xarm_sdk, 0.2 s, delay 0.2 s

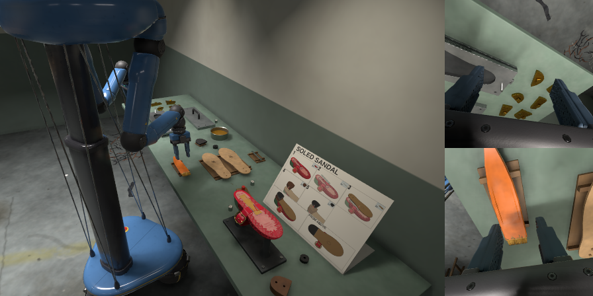R 211 -250 899, -14 -21 -97, 83 -55 0, 47. L 492 342 1007, 28 9 -95, 17 97 14, 94. Base. Camera -746 -951 1641, 77 38 -51, 46 -89 4
right.set_servo_cartesian([210.7, -250.0, 899.0, 179.9, 14.6, 56.6])
right.set_gripper_position(427)
left.set_servo_cartesian([491.6, 342.4, 1007.4, 171.4, 15.1, 167.6])
left.set_gripper_position(850)
base.move(0.0, 0.0, 0.0)

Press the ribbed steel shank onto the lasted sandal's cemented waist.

right.set_servo_cartesian([274.8, -308.7, 909.5, 180.3, 12.0, 55.5])
right.set_gripper_position(285)
left.set_servo_cartesian([492.0, 342.6, 1007.1, 171.4, 15.1, 167.6])
base.move(0.0, 0.1, 0.0)
